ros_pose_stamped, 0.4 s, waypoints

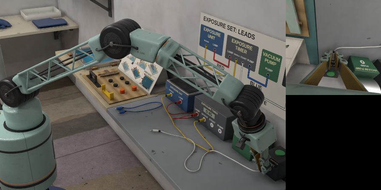R 729 -846 61, 42 0 -91, 0 100 0, 10. Base. Camera -150 -1519 886, 43 78 -46, 88 -48 0
pose: {position: {x: 0.7286, y: -0.8465, z: 0.0611}, orientation: {x: 0.001, y: 0.977, z: 0.001, w: 0.212}}
gripper: {position: 0.0105}
base: {forward: 0.0000, left: 0.0000, turn_left: 0.000}

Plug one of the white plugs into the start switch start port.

pose: {position: {x: 0.7451, y: -0.8467, z: 0.0614}, orientation: {x: 0.000, y: 0.977, z: 0.001, w: 0.215}}
gripper: {position: 0.0004}
